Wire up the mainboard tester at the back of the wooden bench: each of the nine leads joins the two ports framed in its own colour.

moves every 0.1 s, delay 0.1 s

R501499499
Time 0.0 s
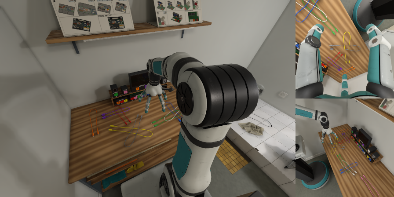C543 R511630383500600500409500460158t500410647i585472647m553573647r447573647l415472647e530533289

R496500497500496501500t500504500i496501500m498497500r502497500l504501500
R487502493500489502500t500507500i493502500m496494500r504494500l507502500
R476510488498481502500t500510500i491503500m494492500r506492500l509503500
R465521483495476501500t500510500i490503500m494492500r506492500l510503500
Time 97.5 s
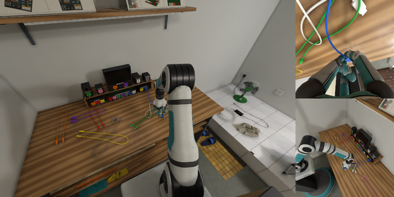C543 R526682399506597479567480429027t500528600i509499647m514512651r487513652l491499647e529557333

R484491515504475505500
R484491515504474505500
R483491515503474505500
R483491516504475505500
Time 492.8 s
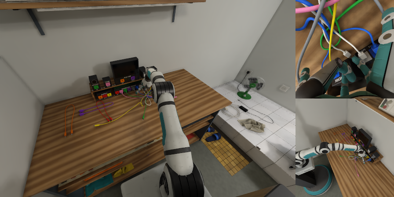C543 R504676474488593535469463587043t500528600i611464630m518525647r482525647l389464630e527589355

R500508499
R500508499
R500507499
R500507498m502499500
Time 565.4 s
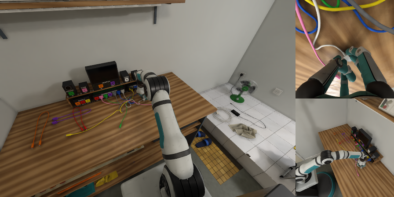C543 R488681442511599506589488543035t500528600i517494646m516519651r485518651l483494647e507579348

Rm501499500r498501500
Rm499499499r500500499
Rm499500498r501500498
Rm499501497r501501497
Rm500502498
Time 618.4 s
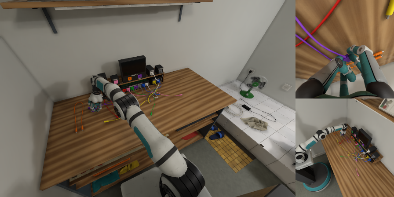C542 R396671407473594481423467445029t500528600i521493647m516509646r484515648l488496647e477595341

Ri492503499l514505494
Ri496501500m487496495r508497497l517507490
Ri497501500r508498497l517507487
Ri494501499m487494494r507499498l512507490
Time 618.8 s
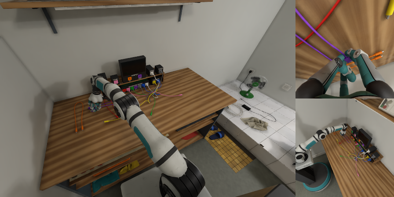C542 R396671407473594481423467445030t500528600i512497647m517512648r485514648l493497648e477595341

hold
hold
hold
R510490498499500500500
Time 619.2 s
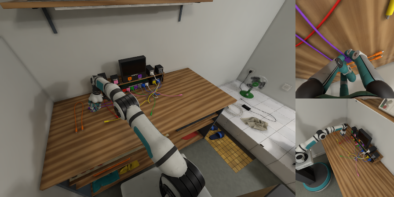C542 R396671407473594481423467445030t500528600i511497648m517512647r485514648l493498647e477595341

R519482497498502499500
R530476498497505498500
R538477498497509497500
R542478498497513497500
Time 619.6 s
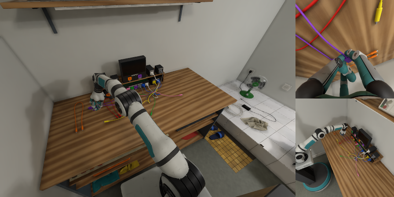C542 R401666406474594480422467447031t500528600i511497648m517512647r485514648l493498647e481585340

R544481498497517497500
R545484499497520497500
R546486499497521498500
R547488499498522498500
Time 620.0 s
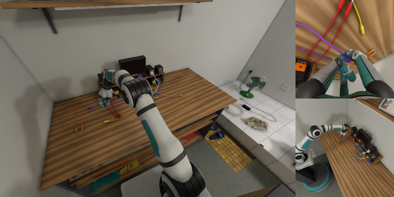C542 R418658406473594481411468467030t500528600i511497648m517512647r485514648l493498647e492567336

R547489500499523498500
R546491500499524499500
R546492500499524499500
R545493501500523499500
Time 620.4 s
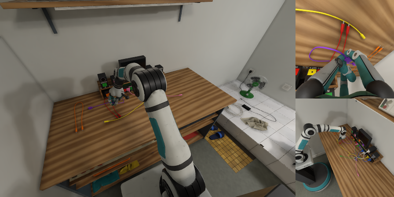C542 R438653406470595489405470499031t500528600i511497648m517512647r485514648l493498647e504554329

R544494501500523500500
R544496501500524500500
R544496502500524500500
R544496502501523501500
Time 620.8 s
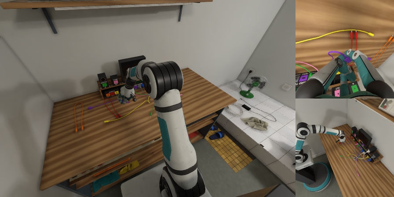C543 R455652405467595499411469533031t500528600i511497648m517512647r485514648l493498647e512547320

R545497503501523501500
R545498503501524501500
R545498504502523501500
R546498505502521501500
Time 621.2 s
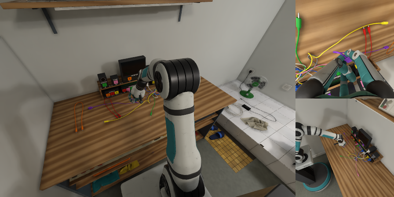C543 R477652407468594514431467565031t500528600i511497648m517512647r485514648l493498647e520541314

R545498507501519501500
R536499507501513501500
R524500506500507500500
R512499503
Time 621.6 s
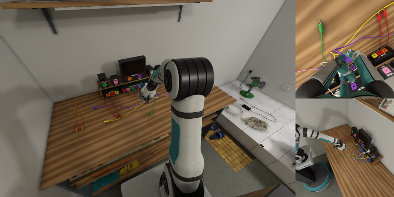C543 R494651410471593524452465580031t500528600i511497648m517512647r485514648l493498647e525539310

R504499501
hold
hold
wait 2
R500499499
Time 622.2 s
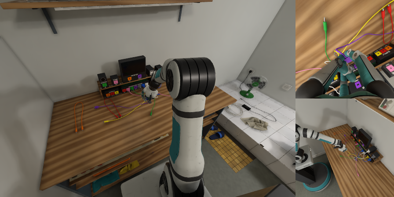C543 R497651411472593524453465581031t500528600i511497648m517512647r485514648l493498647e526539310

hold
hold
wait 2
R506499493
R513499485
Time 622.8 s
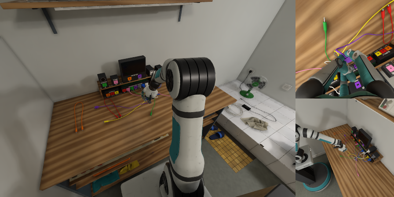C543 R497651411472593524453465581031t500528600i511497648m517512647r485514648l493498647e526539310

R518499480
R520499478
R518499479
R515499483
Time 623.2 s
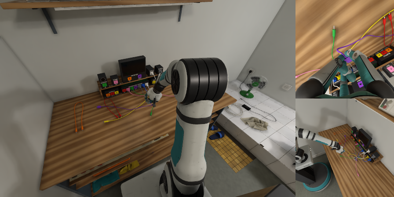C543 R505651403472593524453465581031t500528600i511497648m517512647r485514648l493498647e528537304

R509500490
R504500496
hold
hold
